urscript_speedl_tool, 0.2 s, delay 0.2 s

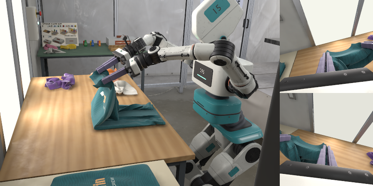R -201 372 1370, -79 47 -38, -43 0 90, 7. L -149 371 1186, -88 47 -8, -9 0 100, 4. Base. Camera 606, 1 34 94, 100 -3 0

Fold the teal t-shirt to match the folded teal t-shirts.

speedl(in_tool([-0.110, -0.025, -0.083, 0.02, 0.02, -0.01]), a=5) # right
rq_move(240) # right
speedl(in_tool([-0.111, 0.023, -0.083, 0.00, 0.02, 0.00]), a=5) # left
rq_move(252) # left
set_base([0.000, 0.000, 0.00])
